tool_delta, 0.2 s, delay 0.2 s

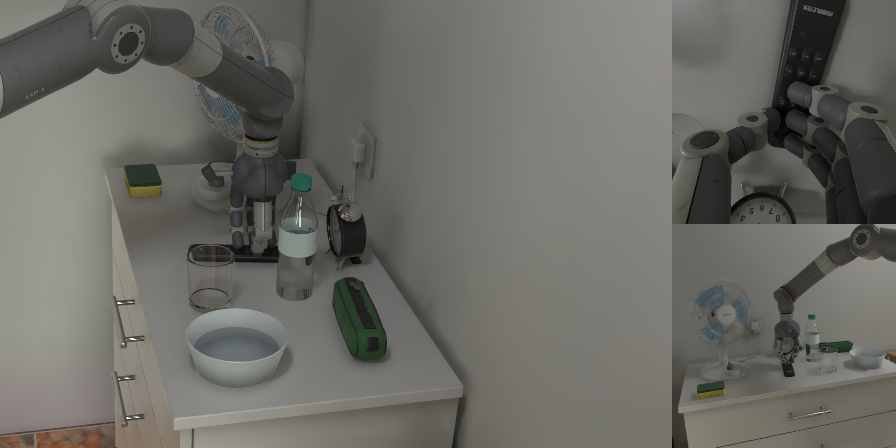R -77 926 1808, 0 100 0, -25 0 97, 5, tips 0 -16 176, 30 12 178, 0 12 178, -30 12 178. Camera 967, 3 44 90, 100 -7 0

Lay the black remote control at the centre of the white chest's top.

R525510490500500512566t500467500i500533500m500534500r500534500
